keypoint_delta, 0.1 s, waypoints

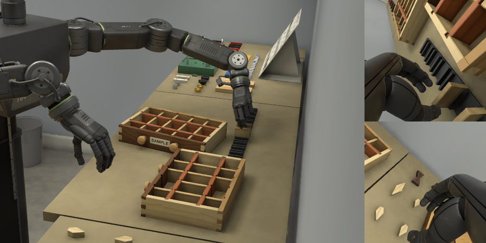R -166 503 997, 0 100 0, 97 0 -24, 39, tips 13 14 104, 18 65 106, 3 65 105, -10 65 103, -23 67 91. L 230 654 1626, 33 94 -9, 24 1 97, 28, tips 13 -19 104, 19 -60 106, 5 -60 105, -8 -34 55, -18 -33 50. Base. Camera 720, 2 38 93, 100 -4 0

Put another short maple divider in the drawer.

R499500499496500502505500500t500500500i500500500m500499500r500500500 L500503500502499506500500498t500500500i500501500m501500500r500500500l500500500 B500500500
